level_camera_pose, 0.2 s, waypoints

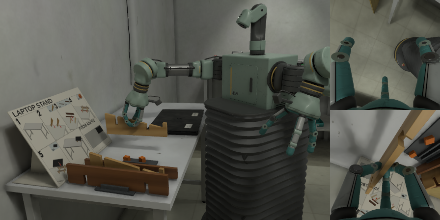R -158 362 1126, -32 94 10, -30 0 -95, 4, tips 0 -16 145, 7 5 143, -3 5 144. L 339 325 763, -34 94 -2, -61 -20 76, 142, tips 0 82 147, 70 -41 147, -71 -41 146. Base. Camera 1245, -1 27 96, 100 5 0
R461591532468594510470500405004t500500500i500500500m500500500 L585581441466594498439480576142t500500500i500500500m500500500 B500500500

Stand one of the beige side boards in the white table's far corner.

R459589549468594510470500405043t500534474i465479461m536476454
